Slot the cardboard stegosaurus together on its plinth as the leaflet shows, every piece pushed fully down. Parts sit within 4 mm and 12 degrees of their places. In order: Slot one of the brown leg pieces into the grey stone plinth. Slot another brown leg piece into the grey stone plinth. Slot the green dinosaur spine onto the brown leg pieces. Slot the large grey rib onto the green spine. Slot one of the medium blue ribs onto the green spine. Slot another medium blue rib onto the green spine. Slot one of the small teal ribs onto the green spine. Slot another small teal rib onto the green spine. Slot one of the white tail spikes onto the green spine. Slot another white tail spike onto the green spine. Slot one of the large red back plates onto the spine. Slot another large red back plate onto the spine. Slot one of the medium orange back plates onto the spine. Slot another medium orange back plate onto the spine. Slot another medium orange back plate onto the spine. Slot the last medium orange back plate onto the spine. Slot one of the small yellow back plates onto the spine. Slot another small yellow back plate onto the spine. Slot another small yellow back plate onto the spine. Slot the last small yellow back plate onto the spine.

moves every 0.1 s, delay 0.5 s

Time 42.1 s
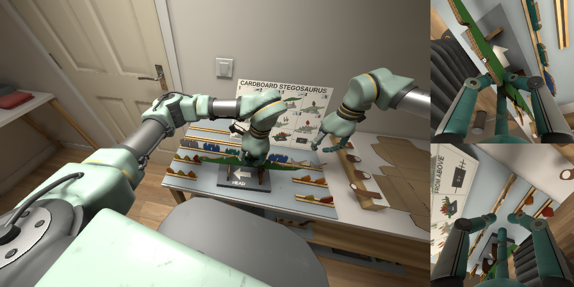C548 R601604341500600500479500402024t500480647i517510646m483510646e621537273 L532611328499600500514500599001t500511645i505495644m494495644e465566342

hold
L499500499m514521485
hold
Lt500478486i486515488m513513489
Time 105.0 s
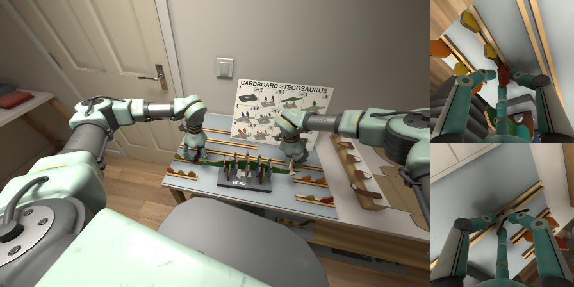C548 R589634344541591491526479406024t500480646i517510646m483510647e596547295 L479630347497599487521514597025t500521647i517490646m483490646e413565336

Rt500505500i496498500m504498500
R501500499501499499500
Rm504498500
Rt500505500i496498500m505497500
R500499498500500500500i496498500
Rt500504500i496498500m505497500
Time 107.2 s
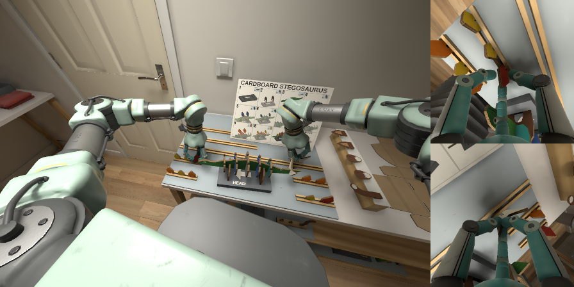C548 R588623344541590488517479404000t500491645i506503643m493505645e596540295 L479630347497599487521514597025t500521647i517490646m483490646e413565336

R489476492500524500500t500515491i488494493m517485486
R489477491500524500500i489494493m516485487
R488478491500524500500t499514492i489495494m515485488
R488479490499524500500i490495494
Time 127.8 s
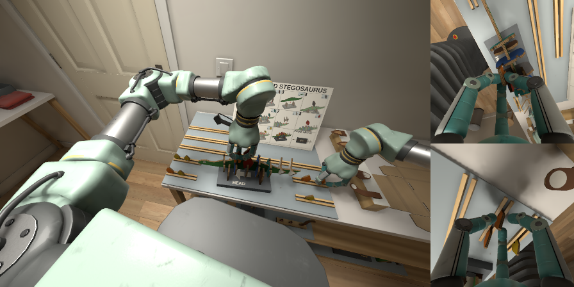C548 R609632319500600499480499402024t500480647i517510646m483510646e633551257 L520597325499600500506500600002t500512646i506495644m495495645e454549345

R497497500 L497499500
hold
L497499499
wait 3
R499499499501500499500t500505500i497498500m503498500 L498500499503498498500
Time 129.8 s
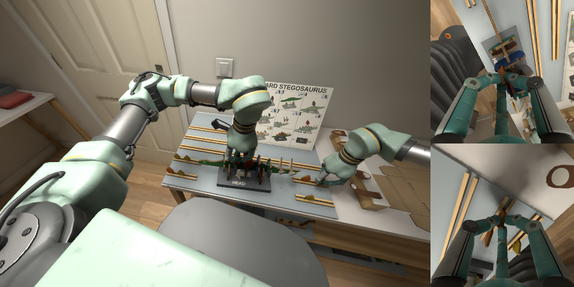C548 R608632319500600500480500402009t500488647i510507646m488507646e633551257 L519600324502600506503494600002t500512646i506495644m495495645e453552345

Ri478481479
hold
L499500499
Rm521481480
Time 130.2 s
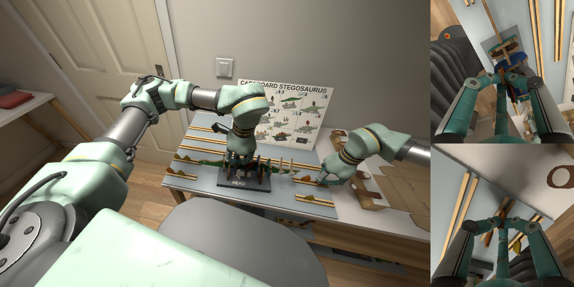C548 R608632319500600500480500402002t500490645i505506643m494506643e633551257 L519604324502600506503494600002t500512646i506495644m495495645e453554345

hold
Ri479480479m521481481
R499497499 Lt500488494i489508492m512509491
R499490499 L499499500t500496498i496503497m504503497
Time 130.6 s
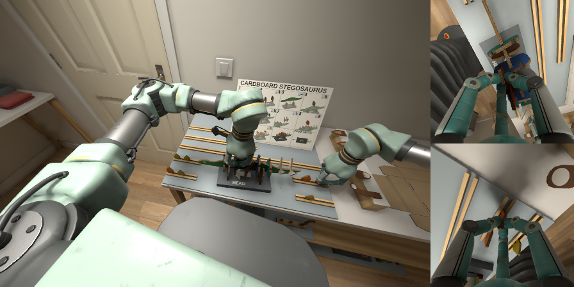C548 R608632319500600500480500402002t500490645i505506643m494506643e633551257 L519607324502600506502494600002t500512646i506495644m495495645e453556345

R499480499 Lt500501500i501500500m499500500
R496465499i480480480m519481481 Lt500502500i502499500m498499500
R492453499 Lt500503500i503499500m497499500
R481447500 Lt500504500i503498500m496498500
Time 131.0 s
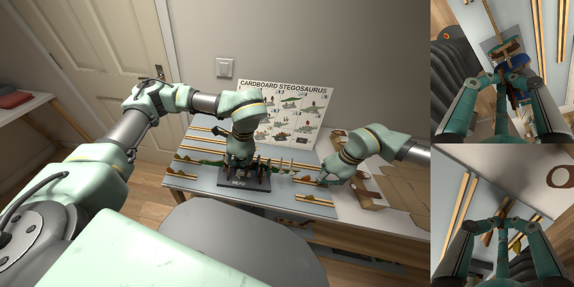C548 R608632319500600500480500402002t500490645i505506643m494506643e633551257 L519607324502600506503494600002t500512646i506495644m495495645e453556345

R469449501i481480481m518481482 Lt500508500i508496501m490496501
R456456501500500500500 Lt500508500
R447463501e484478523 L499497499i506498501
R441469501e481481527 L499489499t500501500
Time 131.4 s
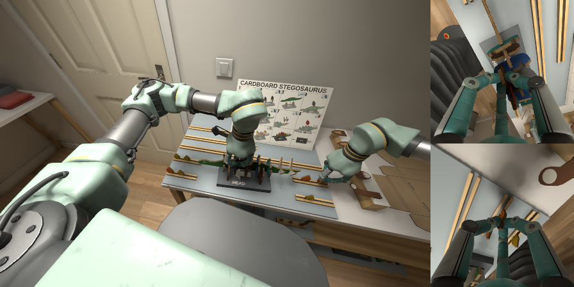C548 R608625319500600500480500402002t500490645i505506643m494506643e633548256 L519607324502600506503494600006t500514647i508494645m493494645e453556345

R437474501i482479482m517481483e477482531 L498479498t500498500i502500501
R436477501e475488533 L491471499
R435480501501501501500e472490534 L481469500500501499500
R435482502 L463475503500502500500
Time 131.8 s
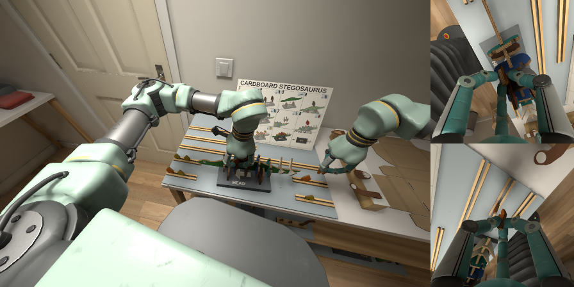C548 R597609320500600501480501402002t500490645i505506643m494506643e632539258 L519607325502600506503494600022t500522646i515490646m485490646e453556345

R434484502t500526481i483479482m516481484 L448484505499503500500
R434486502 L436495506499504501500
R436489501 L431504507498504501500
R443493501 L430512507498505501500
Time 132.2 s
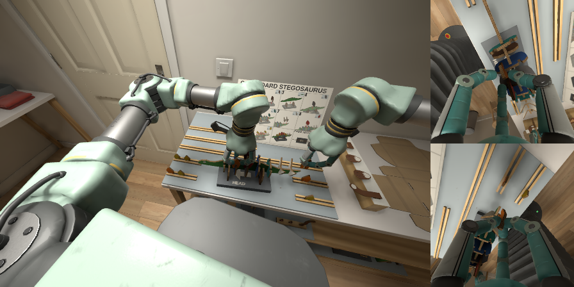C548 R577600320501600501480501402002t500490646i505505644m494505643e625533267 L518601324502600506503494600024t500521646i517490646m483490646e453553345

R454497500t500528481i483479482m516480484 L431517507498505501500
R471504500 L433522506499505501500
R485509499 L436525506499505501500
R496509499 L438530505499505501500
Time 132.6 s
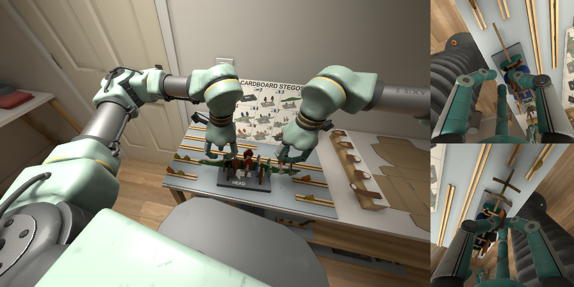C548 R555595321500600502479502402002t500489645i505505644m494505643e614529279 L502596326502600505506495600024t500520646i517490647m483490646e438548344

R500505498 L440533505499505501500
Rt500528480i484478483m515480485 L444539504499504502500
L449544504499504501500
L463547503
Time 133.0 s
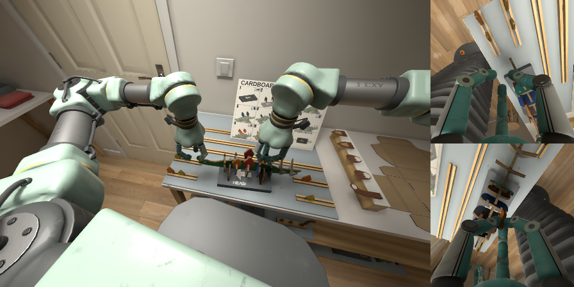C548 R541595322500600501479501402001t500489645i505505644m494505643e603529288 L479602329502600503512497599024t500520646i517490647m483490646e412551336

L476546502
L490538500500501501500
Ri486478483m514480485 L497527499
L500515499
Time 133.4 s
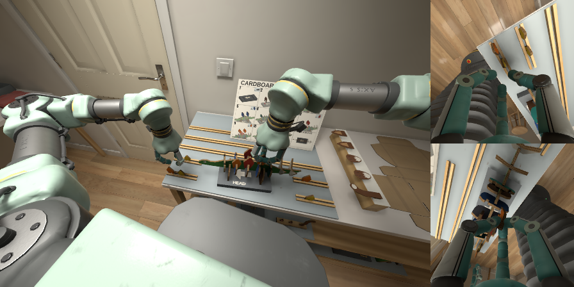C548 R540597322500600501479501402001t500489645i505505644m494505643e603530289 L458614331501600501517499598024t500520646i517490647m483490646e390555322

hold
Ri486478484m513479486
hold
hold
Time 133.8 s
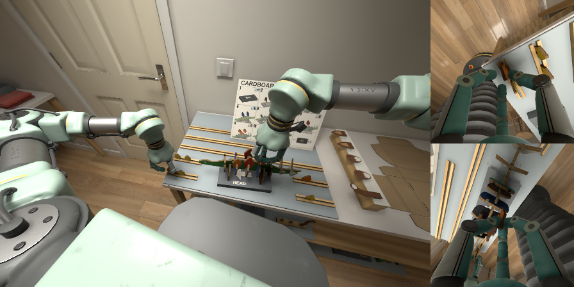C548 R540597322500600501479501402001t500489645i505505644m494505643e603531289 L450629332500600500519500598024t500520646i517490647m483490646e383560314

hold
Rt500529479i487478484m512479486
R502500499 L502498499
Ri488478485m511479487 L503498498
hold
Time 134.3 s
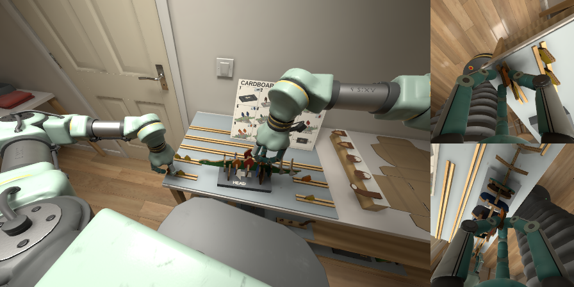C548 R540597322500600501479501402001t500489645i505505644m494505643e603531289 L450632332500600500520500598024t500520646i517490647m483490646e383562314

hold
R501499498 L501498499
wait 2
R501500498500499502500 L501498500t500496500i496502500m504503500
R502502498499499503500 L502498500
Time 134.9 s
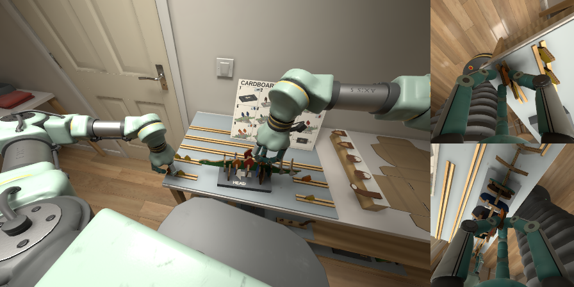C548 R541597322500600501479501402002t500489645i505505644m494505644e603531289 L451632332500600500520500598024t500520646i517490647m483490646e383562314

R502504498499499503500 Lt500496500i496502500
R502505499 Lt500496500i495503500m504502500
R501506499500500501500 L501499499501499500500t500496500m504502500
R500507499 L500499499t500496500i495503500m504502500
R500508498 Lt500496500m503502500
R500509498 L500498499500500500500t500491495i488507492m512507493
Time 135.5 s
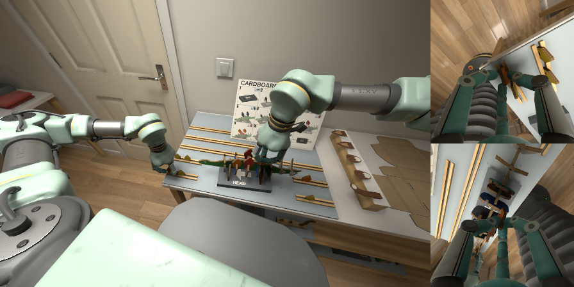C548 R541598322498600501480501402002t500489645i505505644m494505644e604531289 L451632332500600500520500598019t500518646i515491647m485491647e384562315

R500510498 Lt500482489i477514482m523514483
R501511499 Lt500479486i475516479m524516479
R501511499 Lt500481488i480514484m519514484
R501510499 Lt500479487i479515482m520515483
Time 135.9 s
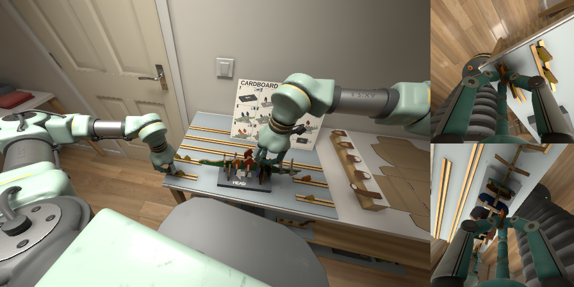C548 R541600322497600500480500402002t500489645i505505644m494505644e605534288 L451632332500600501519499598010t500514647i511494647m489493647e384562315

Lt500478486i478516481m523515480
R500503498 Lm523516479
hold
Li478517480
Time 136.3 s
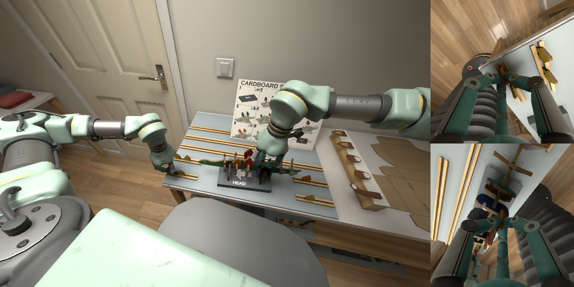C548 R541604322497600500480500402002t500489645i505505644m494505644e605536289 L451632332500600501519499598002t500511645i505495644m494495644e384562315

Li476516478
Rt500523485i489485490m511486491 L501498499
R501499499t500508495i497494497m503495497 L501491499
R501498499t500499500i501500500m499500500 L502481499
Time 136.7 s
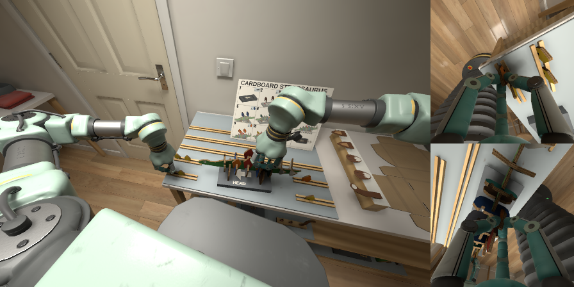C548 R541606322497600500480500402002t500489645i505505644m494505644e605538289 L451632332500600501519499598001t500511645i505495644m495495644e384562315

Rt500498500i502501500m498501500 L506468499m524516479
Rt500497500i503501500m497501500 L513460498
Rt500497500i504502500m496502500 L527456499500499500500i475516478
Rt500494500i508504501m492503501 L539457500501498500500
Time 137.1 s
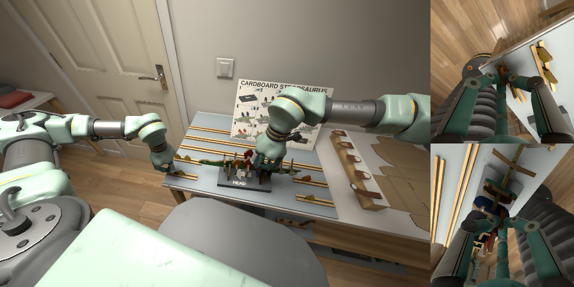C548 R541607322497600501480500402002t500489645i505505644m494505644e605538289 L451632332500600501519499598001t500511645i505495644m495495644e384562315

Ri508503502m493503502 L551462501501497500500
R501498499m494502502 L556466500501497501500
R500490498 L560470500501497500500
R501482498i502501501m498501501 L560473500501497500500
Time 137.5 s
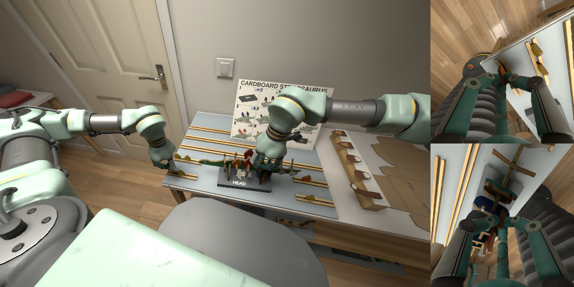C548 R541606322497600501480500402007t500486646i508506644m492506644e605538289 L453624332500600501519499598001t500511645i505495644m495495644e384559316

R504473498 L561475500501497500500
R511470498 L562477500501496500500
R525475498500500501500 L563478500
R541483498500500502500 L564480500501497500500
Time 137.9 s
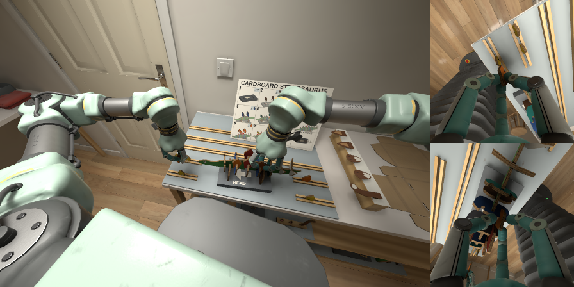C548 R541606322497600501480500402021t500480646i515509646m485509645e605538289 L467610333500600502516498599001t500511645i505495644m495495644e398556328

R555495499500500503500 L563482500501497500500
R563502499501500503500 L561485500501497500500
R565509499501500503500 L554488500
R564514498501500503500 L544493500
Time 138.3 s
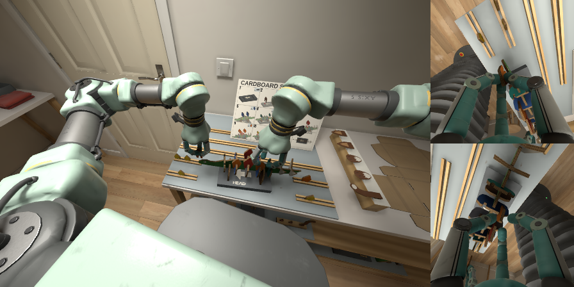C548 R542599321497600501480500402024t500480646i517510646m483510646e606533288 L487602333500600503513497599001t500511645i505495644m495495644e419552339

R562519499501500503500 L528501500
R560523499 L514507500
R556530499501500502500 L503508500
R550536499501500502500
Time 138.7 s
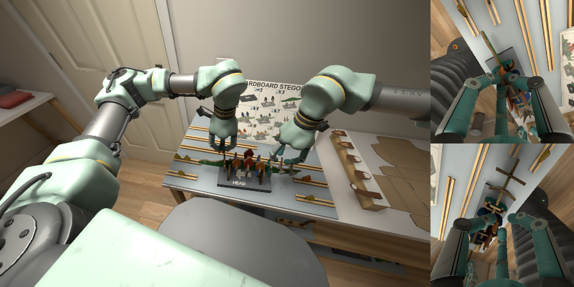C548 R557596322494600501480500402024t500480646i517510646m483510646e616532278 L508596334499600504509496600001t500511645i505495644m495495644e441548344

R539544499501500503500 L498501499
R527549499
R514550499
R505546499
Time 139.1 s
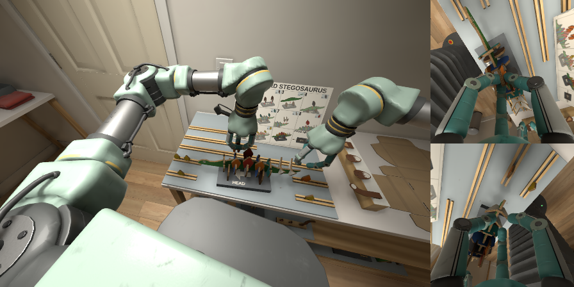C548 R579602322490599502480500402024t500480646i517510646m483510646e627537265 L520596334499600504508496600001t500511645i505495644m495495644e452547345

R500536500
R498525500
R498513499
R499505499
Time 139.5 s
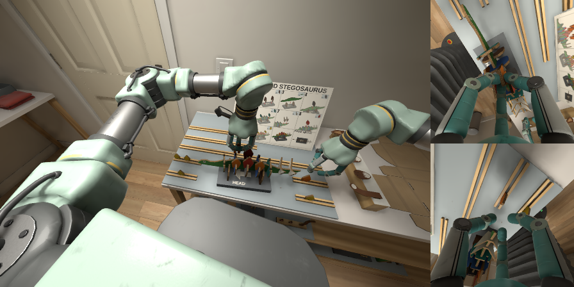C548 R594616322486599503480500402024t500480646i517510647m483510646e633546258 L521597334499600504508496600001t500511645i505495644m495495644e453548345

hold
hold
hold
hold
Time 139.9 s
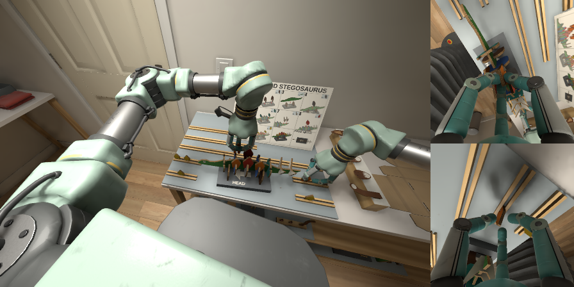C548 R595630322486599502480500402024t500480646i517510647m483510646e632554258 L520597334499600504508496600001t500511645i505495644m495495644e453548345

hold
R498498499 L498499499
R497497499 L497499499
hold
R497498500
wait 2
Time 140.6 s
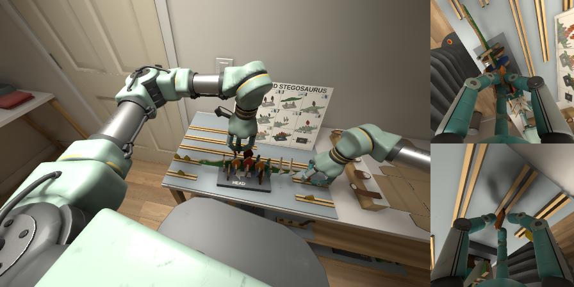C548 R595632322487599503480500402024t500480646i517510647m483510646e632555258 L520597334499600504508496600001t500511645i505495644m495495644e453548345

hold
R499498500500501501500t500504500i496497500m504498500 L499501500499500499500
L498504501498501499500
Ri496497500 L498506501497501499500
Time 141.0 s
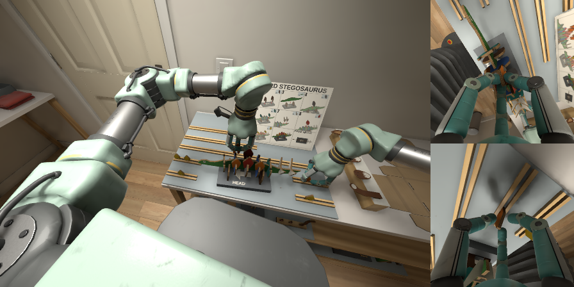C548 R595632322487599503480500402024t500480646i517510647m483510646e632555258 L520597334500600504508496600001t500511645i505495644m495495644e452548345

R500499500t500504500i495498500m504498500 L498506501
Rt500504500i495498500m504498500 L499506500
Ri496498500m504498500 L499507499
Rt500504500m503498500 L499508499
Rt500504498i493496496m506496497 L499509499
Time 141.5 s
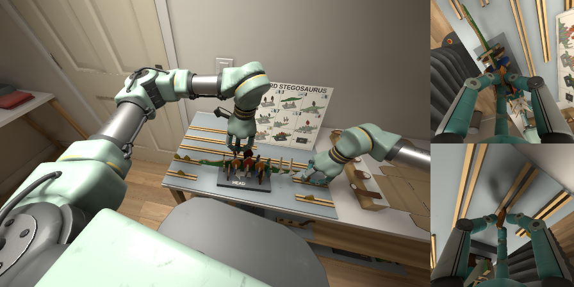C548 R594632322486599503479500402017t500483646i514508647m486508646e632555259 L520598335500600503509497600001t500511645i505495644m495495644e452549345

Rt500515492i481488486m518489487 L499510499
Rt500523485i472483476m527483477 L499511499
Rt500522486i477484480m522485481 L499511499
Rt500522486i476484479m524485480 L498510499
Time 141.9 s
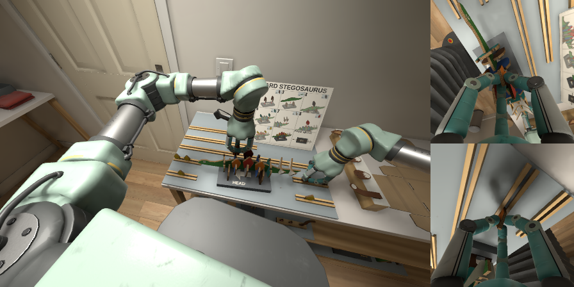C548 R595632322486599503479500402010t500486646i510506647m489507647e632555258 L520601335500600501509499600001t500511645i505495644m495495644e451551345

Rt500523486i475483478m525484479
Rt500523485i474483476m526484477
L499500499i476516478
hold
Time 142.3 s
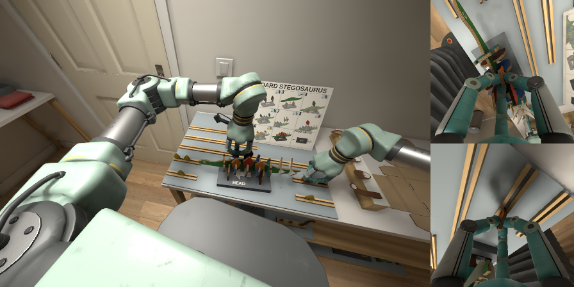C548 R595632322486599503479500402002t500488645i505505644m494505644e632555258 L520605335500600501509499600001t500511645i505495644m495495644e451554345

Ri474483477m525484478
hold
R499497499i474483476m525484477 Lt500483490i481513485m519512485
R498490499 L499499499t500494497i493505496m507505496
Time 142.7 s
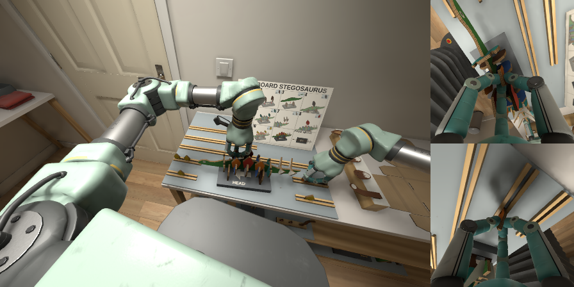C548 R595632322486599503479500402001t500489645i505505644m495505644e632555259 L520607335500600501509499600001t500511645i505495644m495495644e451556345

R498479499 Lt500501500i501500500m499500500
R498463499 Lt500502500i502499500m498499500
R496449500 Lt500502500i502498500m497498500
R490441501t500524485 Lt500503500i503498500m497498500
R481439503 L499498499t500506500i507497501m493497501
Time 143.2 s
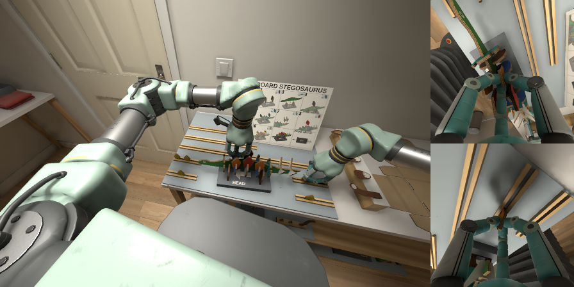C548 R595632322486599503479500402001t500489645i505505644m495505644e632555259 L520607335500600501509499600001t500511645i505495644m495495644e451556345

R468445505 Lt500506500i508497501m492497501
R456452507t500523485e482472525 L499497500t500503501i507498502m493498502
R446462509500499500500 L499490499
R440470510m525484478 L498481499i503499501
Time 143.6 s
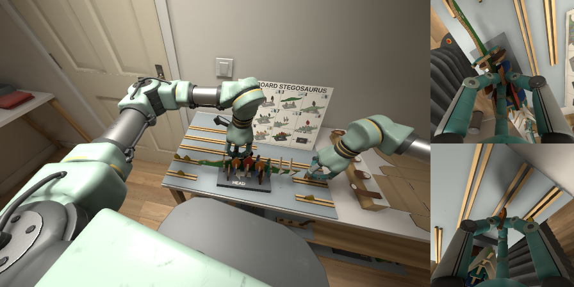C548 R595622322486599503479500402001t500489645i505505644m495505644e633550258 L520607335500600501509499600007t500514646i507494645m492494644e451556345

R437478510500499500500 L492473500
R436483510 L484472502
R435488510 L468478507500501500500
R436492510 L454488511500502500500
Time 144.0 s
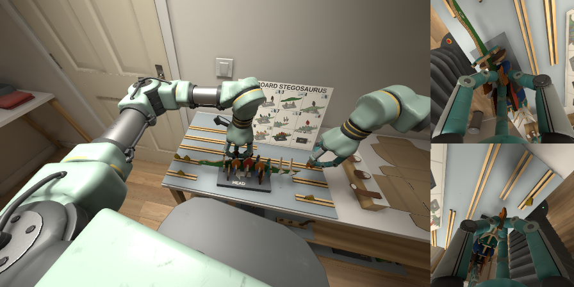C548 R586603324486599503479500402001t500489645i505505644m495505644e630540261 L520607335500600501509499600021t500520646i515491646m485491645e451555345

R442497509 L442501514500503500500m499499500
R451502508 L436510515500503500500
R468508505501499500500 L435518515500503500500
R484512502 L437522515499504501500
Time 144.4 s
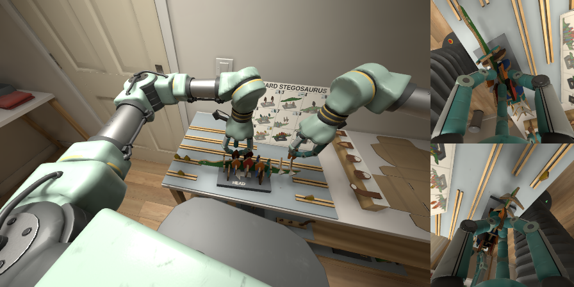C548 R566595327486599503480500402001t500489645i505505644m495505644e621534273 L518600335501600501509499600023t500520647i517490647m483490646e449551345

R496510499 L439526514499504501500
R500505498500500501500 L441528514500504501500
L442532513500503500500
L443534514500503500500
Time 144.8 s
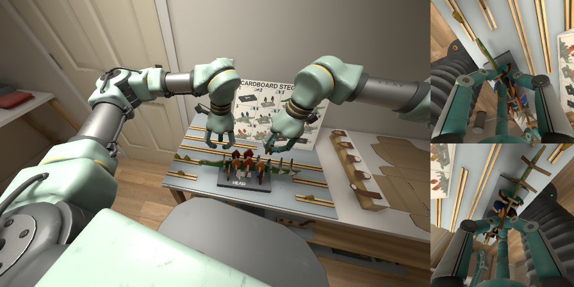C548 R546594331486599503480500402001t500489645i505505644m495505644e609533285 L501598339501600501512498599024t500520647i517490647m483490647e432549343

L445537513500503500500
L449539512500503501500
L461539509
L474537505
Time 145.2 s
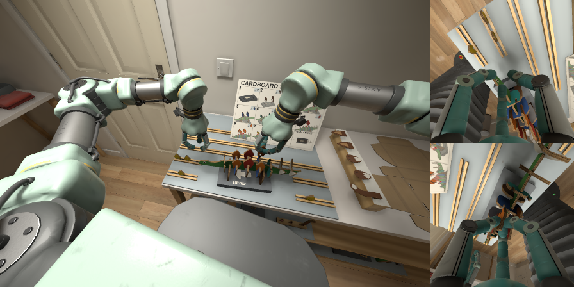C548 R542597331486599503481501402001t500489645i505505644m495505644e607535287 L480607345500600500516500599024t500520647i517490647m483490647e411553336

L487531502
L495523500
L499513500
hold
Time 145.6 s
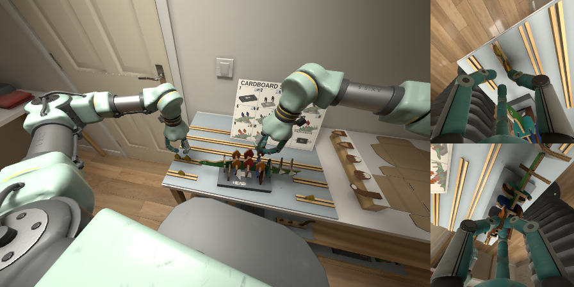C548 R542597332486599503481500402001t500489645i505505644m495505644e607536287 L462620350501600500520500598024t500520647i517490647m483490647e395558326

hold
hold
hold
hold
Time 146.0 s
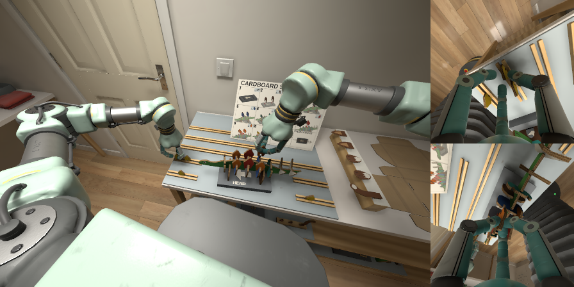C548 R542597332486599503481500402001t500489645i505505644m495505644e607536287 L454631351500600500521500598024t500520647i517490647m483490647e391562322

R502499498 L501498498
L502498498
hold
hold
R501499498
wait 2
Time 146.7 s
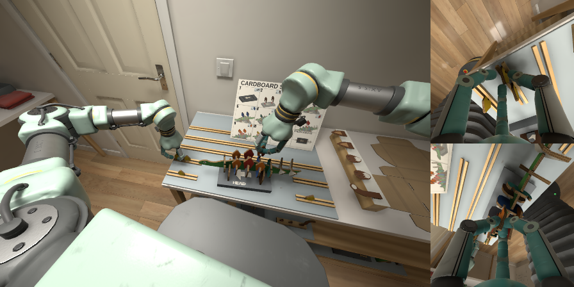C548 R542597332486599503481500402001t500489645i505505644m495505644e607536287 L454633352500600500521500598024t500520647i517490647m483490647e391563322

R501501498501499501500 L501498499t500494500i496503500m504503500
R502503497502497502500 L502498499
R502505497 Lt500494500i495503500m504503500
R502505498 Lt500494500i495502500m505503500
R501506499 Li495502500
R500507499 Lt500499500i496502500m505502500
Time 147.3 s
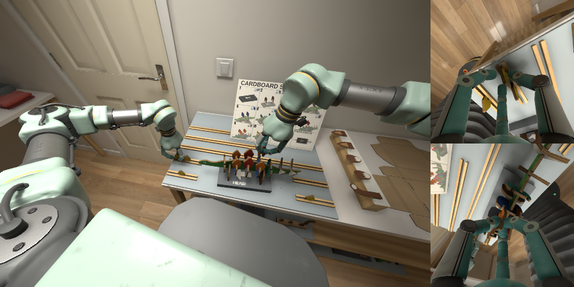C548 R543597331486599503481500402001t500489645i505505644m495505644e607536287 L455633351500600500521500598024t500520647i517490647m483490647e392563322

R500509498 Lt500490494i488508492m512507493
R500509498 Lt500482489i479514484m521512485
R501510498 Lt500481489m519512485
R501510499 Lt500483490i487512490m513511489
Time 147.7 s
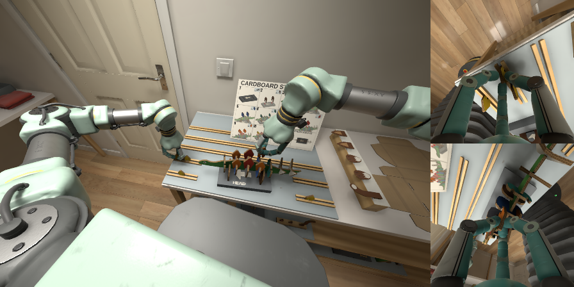C548 R543599331484599504483502401001t500489645i505505644m495505644e609537286 L455633352500600500521500598013t500513647i513493647m487493647e392563322

R501511498 Lt500482489i487512489m513512489
R501510498 L500498498500501500500t500481488i486513488m514513488
Lt500480488i485514488m514514488
Li485515487m514515487
